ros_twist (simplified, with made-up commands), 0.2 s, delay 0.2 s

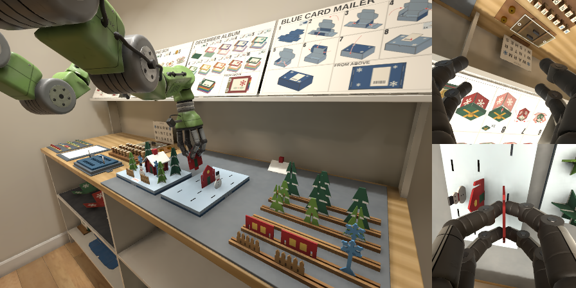R 552 33 127, -1 -15 -99, -10 98 -15, 0, tips 19 -5 145, 18 6 146, -18 6 146, -18 -6 146. L 609 425 345, 59 25 -77, -52 84 -12, 85, tips 18 50 147, 18 -51 146, -18 -51 146, -18 51 146. Base. Camera 85 -446 348, 75 61 -27, 62 -78 -5

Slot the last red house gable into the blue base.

right_twist: {linear: {x: 0.003, y: -0.003, z: -0.022}, angular: {x: -0.01, y: -0.04, z: -0.02}}
right_gripper: {position: 0.000}
right_thumb: {thumb_x: 0.000, thumb_y: 0.000, thumb_z: 0.000}
right_index: {index_x: 0.000, index_y: 0.000, index_z: 0.000}
right_middle: {middle_x: 0.000, middle_y: 0.000, middle_z: 0.000}
right_ring: {ring_x: 0.000, ring_y: 0.000, ring_z: 0.000}
left_twist: {linear: {x: 0.000, y: -0.002, z: 0.001}, angular: {x: 0.00, y: 0.00, z: 0.00}}
left_gripper: {position: 0.085}
left_thumb: {thumb_x: 0.000, thumb_y: 0.000, thumb_z: 0.000}
left_index: {index_x: 0.000, index_y: 0.000, index_z: 0.000}
left_middle: {middle_x: 0.000, middle_y: 0.000, middle_z: 0.000}
left_ring: {ring_x: 0.000, ring_y: 0.000, ring_z: 0.000}
cmd_vel: {linear: {x: 0.000, y: 0.000}, angular: {z: 0.00}}
